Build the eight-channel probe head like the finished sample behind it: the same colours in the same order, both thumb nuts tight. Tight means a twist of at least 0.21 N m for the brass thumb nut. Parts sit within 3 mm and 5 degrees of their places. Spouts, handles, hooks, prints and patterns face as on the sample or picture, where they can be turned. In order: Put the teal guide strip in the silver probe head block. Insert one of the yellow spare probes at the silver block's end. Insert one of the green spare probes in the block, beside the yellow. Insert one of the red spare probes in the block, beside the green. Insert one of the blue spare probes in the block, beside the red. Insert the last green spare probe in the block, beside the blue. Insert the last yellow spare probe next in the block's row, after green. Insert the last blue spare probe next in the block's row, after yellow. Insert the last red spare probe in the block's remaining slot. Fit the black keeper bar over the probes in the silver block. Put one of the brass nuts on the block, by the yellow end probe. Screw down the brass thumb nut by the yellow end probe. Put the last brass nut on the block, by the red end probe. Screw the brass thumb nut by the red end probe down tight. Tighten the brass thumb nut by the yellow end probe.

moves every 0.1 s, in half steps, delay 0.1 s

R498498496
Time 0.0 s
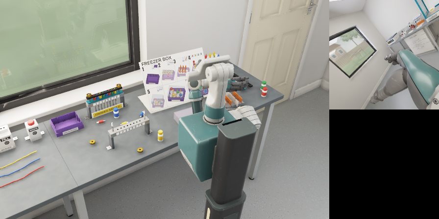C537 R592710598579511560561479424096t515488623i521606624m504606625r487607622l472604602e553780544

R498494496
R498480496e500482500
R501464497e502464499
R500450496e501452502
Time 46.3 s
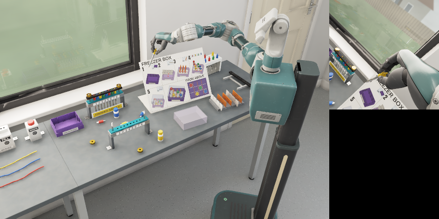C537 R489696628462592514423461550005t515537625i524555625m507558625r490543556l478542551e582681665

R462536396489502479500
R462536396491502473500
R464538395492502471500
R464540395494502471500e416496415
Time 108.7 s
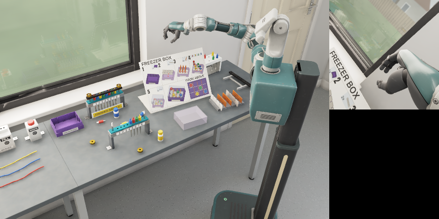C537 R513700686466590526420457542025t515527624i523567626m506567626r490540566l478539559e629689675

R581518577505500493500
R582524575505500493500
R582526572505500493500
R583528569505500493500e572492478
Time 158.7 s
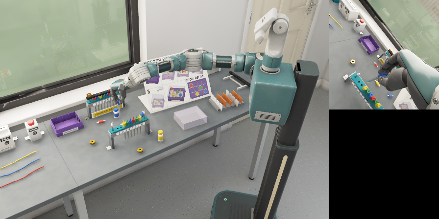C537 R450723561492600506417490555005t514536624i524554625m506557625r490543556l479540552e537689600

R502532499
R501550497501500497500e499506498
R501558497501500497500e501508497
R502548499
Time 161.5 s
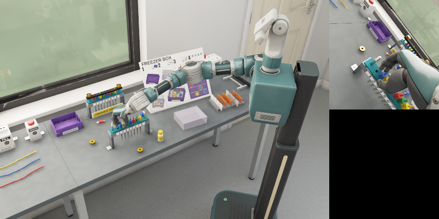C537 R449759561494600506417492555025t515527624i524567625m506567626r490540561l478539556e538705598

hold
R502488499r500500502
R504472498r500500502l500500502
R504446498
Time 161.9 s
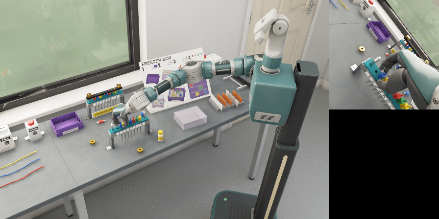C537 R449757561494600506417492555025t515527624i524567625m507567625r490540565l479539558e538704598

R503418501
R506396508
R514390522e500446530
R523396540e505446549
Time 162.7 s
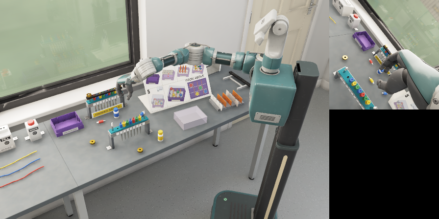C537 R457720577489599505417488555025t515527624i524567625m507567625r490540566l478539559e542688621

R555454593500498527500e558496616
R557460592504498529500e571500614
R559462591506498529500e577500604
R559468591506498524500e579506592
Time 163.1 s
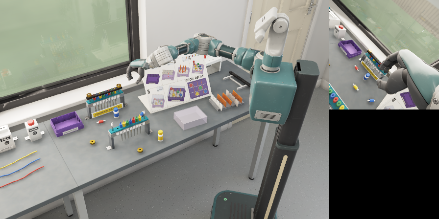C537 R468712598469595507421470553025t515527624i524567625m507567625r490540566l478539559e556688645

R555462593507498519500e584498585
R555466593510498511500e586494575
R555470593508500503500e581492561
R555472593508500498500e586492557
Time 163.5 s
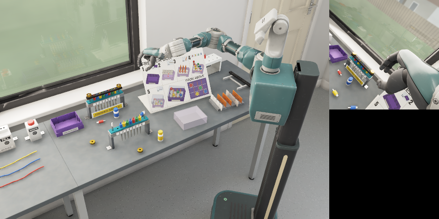C537 R479704618460591512423460550025t515527624i524567625m507567625r490540566l478539559e574687660

R558474594508500498500
R560480595510500497500
R560480595509500495500
R560486593507500496500
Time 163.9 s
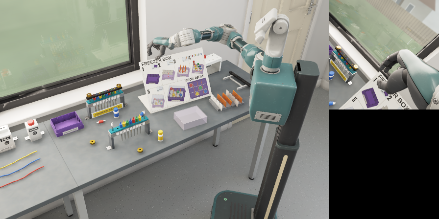C537 R491700639462591517422459548025t515527624i524567625m507567625r490540566l478539559e592686670

R560490593507498496500
R562494594509500495500
R565496595509500495500
R566502592509500495500
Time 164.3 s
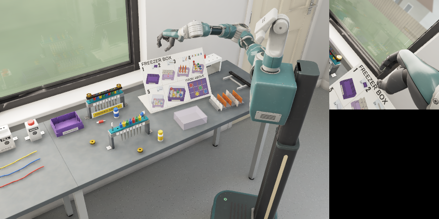C537 R502699656464591521421458545025t515527624i524567625m507567625r490540566l478539559e607687674

R566508592506500495500
R565510590506500495500
R567512589506500495500
R568518588508498494500
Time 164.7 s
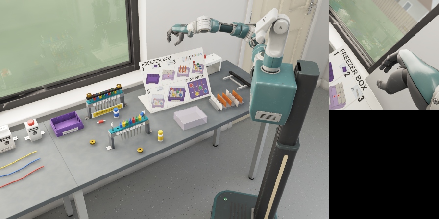C537 R518701679468591526419459543025t515527624i524567625m507567625r490540566l478539559e632688674

R568522587508498494500
R569526586506500495500e577504483
R569528586506500495500e568506483
R569528586503500494500e559506483
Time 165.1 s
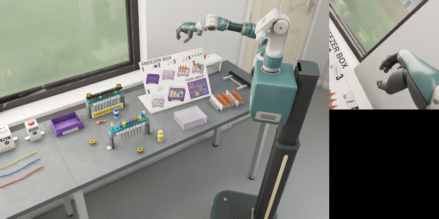C537 R532706698472591530417461540025t515527624i524567625m507567625r490540566l478539559e648689671

R567530585499500489500
R568536584491500487500
R567538585485500483500
R568536587479498482500
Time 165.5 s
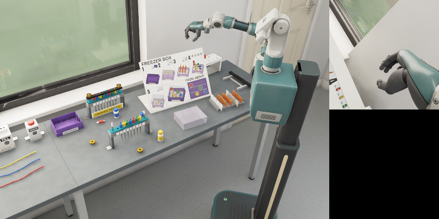C537 R546714716480595525414471542025t515527624i524567625m507567625r490540566l478539559e655689668

R567538585475498482500
R567544582476498483500
R566550579480498488500
R560560572486498491500
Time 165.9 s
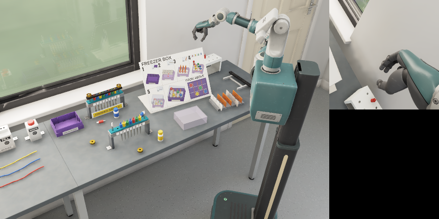C537 R560724733490599508411488544025t515527624i524567625m507567625r490540566l478539559e652689669

R556572565491498496500
R547584552
R538590539
R525582523
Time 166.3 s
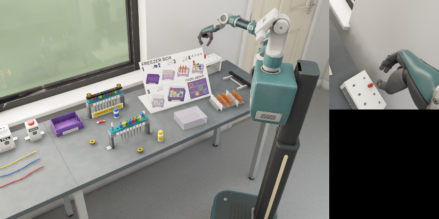C537 R570741745492600503410491543025t515527624i524567625m507567625r490540566l478539559e649689670

R514562509
R504538500
R500514496
hold
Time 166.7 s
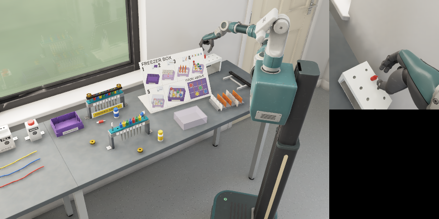C537 R572750746492600504410491543025t515527624i524567625m507567625r490540566l478539559e647690671

hold
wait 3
R499498494
hold
hold
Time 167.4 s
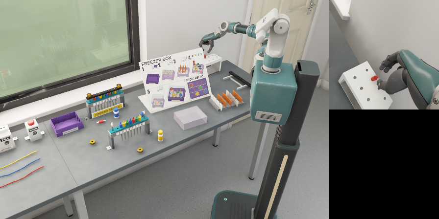C537 R572750746492600504410491543025t515527624i524567625m507567625r490540566l478539559e647690671

hold
R502508495
R501518493
R499530494
R500534496
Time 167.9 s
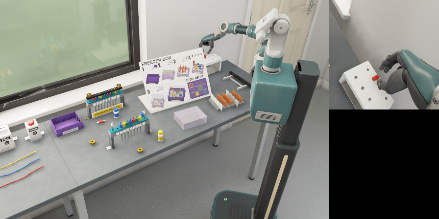C537 R572752746492600504410491543025t515527624i524567625m507567625r490540566l478539559e647690671

R501532497
R501524497
R502512495
R502502495
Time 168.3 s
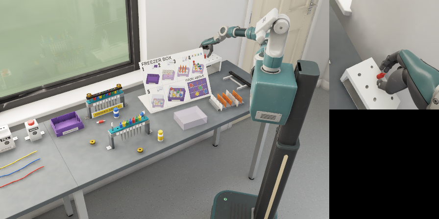C537 R572759746492600504410491543025t515527624i524567625m507567625r490540566l478539559e645690671

hold
hold
Rt500502501i500497500m500497500
Rt500504501i500495500m500495500
Rt500504500i500495500m500494500
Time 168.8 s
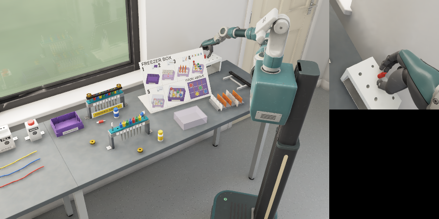C537 R572759746492600504410491543023t515527624i524565626m507566626r490540566l478539559e645690671

Rt500506500i500494500m500494500
Rt500506500i500494500m500494500
Ri500494500m500494500
Rt500505500i500494500m500494500
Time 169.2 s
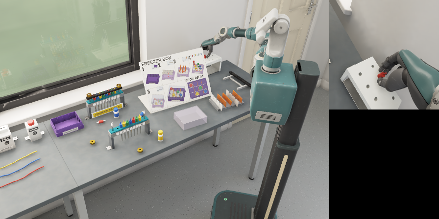C537 R572759746492600504410491543010t515534625i524558626m507558626r490540566l478539559e645690671

Rt500501499i500494499m500499499
Rt500505498i499498499m499497498
Rt501511496i498497498m499495497r500500498l501500499
Rt501514496i498497498m499494498r500500497l501501497
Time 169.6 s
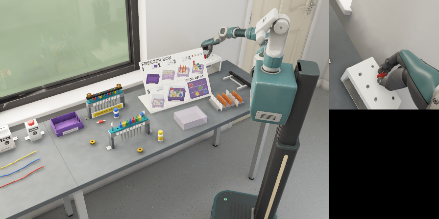C537 R572759746492600504410491543007t515534625i524555626m506557625r490540566l478539559e645690671

Rt501512497i499495498
R501494497r500500497l501500497
R501480497m500494497r500500497l500500498
R500462496l500500498
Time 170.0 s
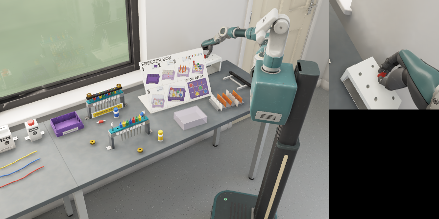C537 R572759746492600504410491543005t515536624i524556625m506556626r490540562l479540556e645690671

R500436496r500500497l500500498e510502497
R500416496e511502499
R501404497r500501497l500501498e507500501
R500402496e500498500
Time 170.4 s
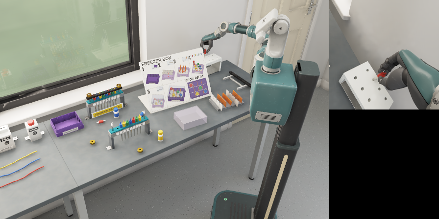C537 R572745746492600504410491544005t515535625i524556625m506556626r491540559l479540554e649690670

R494400488e496498502
R484396479r499501499l500501499e492498502
R469402462
R455412444503500501500
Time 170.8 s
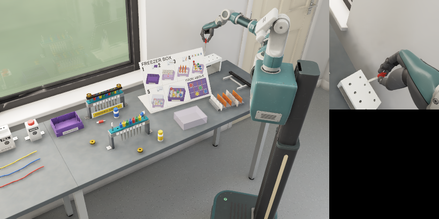C537 R570725743492600504410491544005t515535625i524555625m506556625r490541557l478541552e649689670

R445428429508502503500i498494498r500501499l500501499
R439440421514502506500
R435450414519502510500
R436456412522502516500m500495498r500501499
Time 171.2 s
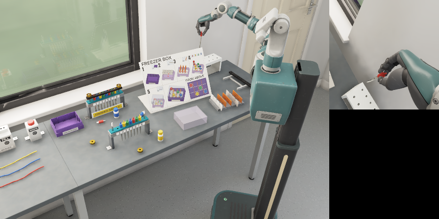C537 R557711729489599511411486544006t515535625i524555625m506556625r490542556l478542551e651689670

R435460410523500518500
R435462410524500519500
R433462411519500519500e489504506
R434464412511500517500e476504510
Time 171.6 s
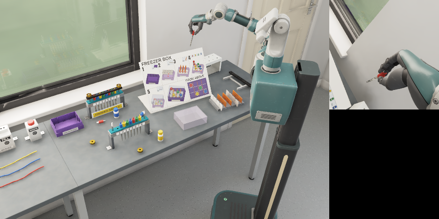C537 R543702712478594527415468541006t515535625i523556625m506556626r490543556l478542551e651689669

R434466412504500512500e460502514
R434468412498502510500
R433468411495500507500
R435470410494500505500
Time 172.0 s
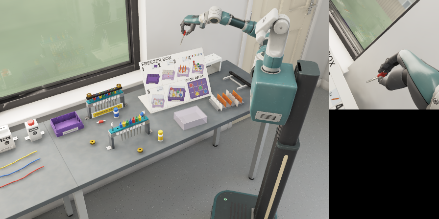C537 R529695695470591530418460541006t515535625i523556625m506556626r490543556l478542551e640689673

R435474410494500505500
R437478409494500505500
R437482409492500506500
R438484406492500506500e419486499
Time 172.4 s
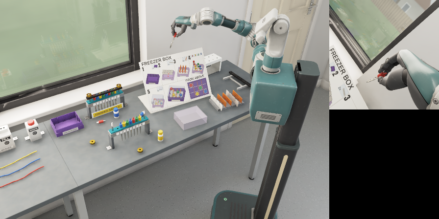C537 R515690676467591525419459542006t515535625i523556625m506556626r490543556l478542551e623687675

R438488406494500505500
R440490405494500505500
R439496403494500505500
R439500403493502504500
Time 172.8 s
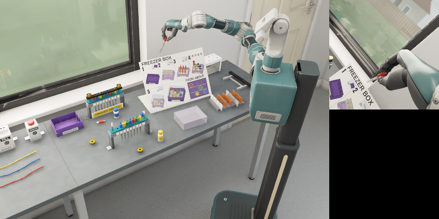C537 R502688657463591521421458545006t515535625i523556625m506556626r490543556l478542551e605685673

R441504404491502505500e413488475
R443508403491500505500
R445510402493500504500
R445514402493500504500
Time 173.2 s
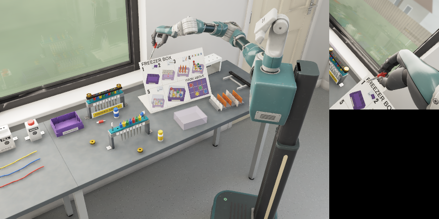C537 R489690637461591516423458548006t515535625i523556625m506556626r490543556l478542551e586683667

R445518402493500504500
R447522402493500504500e420504449
R447524402492500502500e425500447
R449526402493500499500
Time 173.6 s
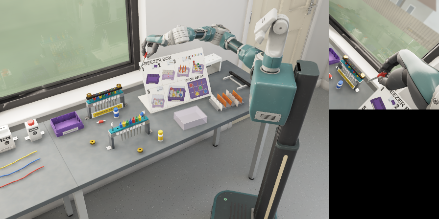C537 R477694617459591511424459550006t515535625i523556625m506556626r490543556l478542551e569683656

R450528404493500495500
R448530403494500488500
R448532403493502479500
R447534402495502473500t500510496i499495498e430488399
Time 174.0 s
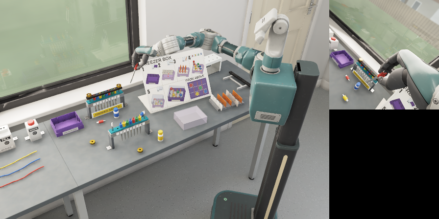C537 R466700597465594507422467553006t515535625i523556625m506556626r490543556l478542551e553684640

R448534403498502470500
R448534403499502471500t500513496i499494498m500493497
R449538402501502475500t500514496i499493498
R450542404502502481500t501515495
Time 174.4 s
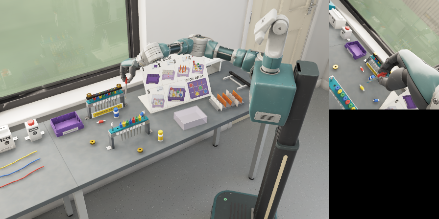C537 R455708577486599505417486554005t514535624i524555625m507556626r490543556l478542551e540682615

R456546410502502490500m499492496e476498380
R462550423e484498396
R477544451i498493497e494504436
R490538476e498516470
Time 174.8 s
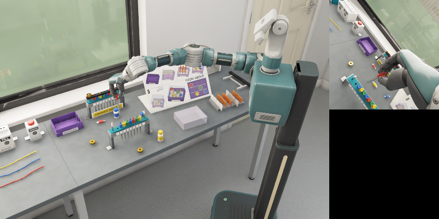C537 R446718560494600506417492555005t514536624i524555626m507556626r490543556l478542551e537682594

R498522496
hold
hold
hold
